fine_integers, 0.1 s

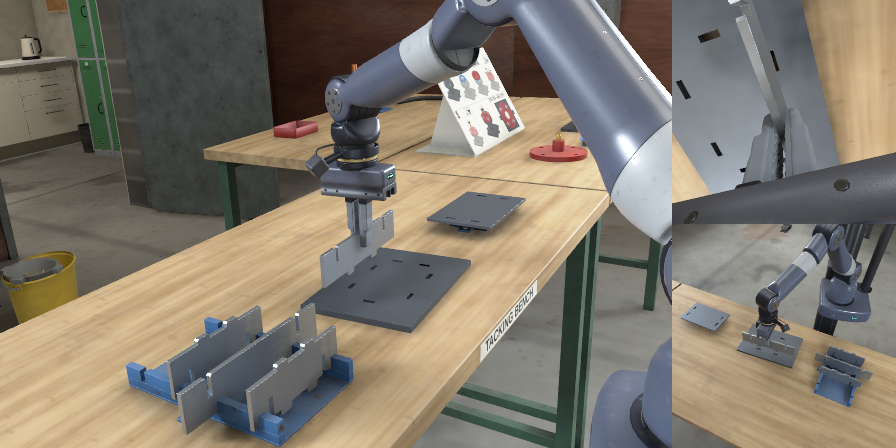R 517 -331 78, -1 1 -100, 98 -19 -1, 6. Base. Camera 224 605 440, 32 -89 -32, -95 -32 -6
51741,-33117,7751,-24169,-19881,-23,582,0,0,0

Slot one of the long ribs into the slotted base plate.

51725,-33236,6592,-24144,-20061,-24,0,1,6,-1
